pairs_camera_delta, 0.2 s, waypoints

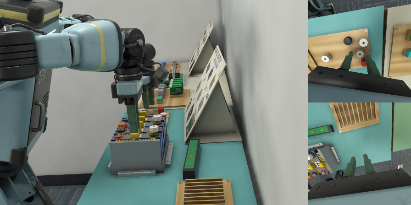R -49 59 1200, 9 97 24, -9 25 -96, 24. L -21 4 1973, 9 96 27, 45 -28 85, 39. Base. Camera 572, -9 -96 -26

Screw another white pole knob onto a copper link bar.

L: position x=+1 y=+4 z=+1 rotation rx=-0.3 ry=+0.3 rz=+0.2
